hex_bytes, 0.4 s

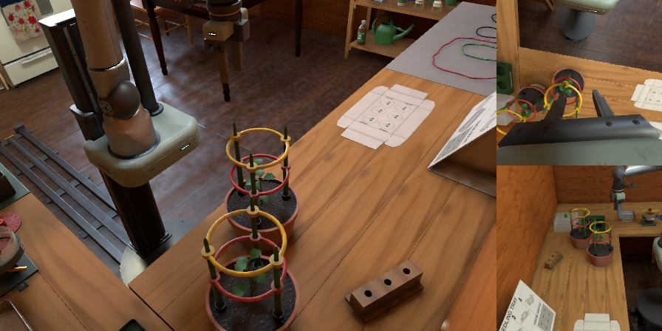R -64 396 768, 1 100 0, 44 0 90, 50. Base. Camera 815, -5 66 75, 100 7 0

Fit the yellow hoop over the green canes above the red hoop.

8258037DE8008008008BF800800800
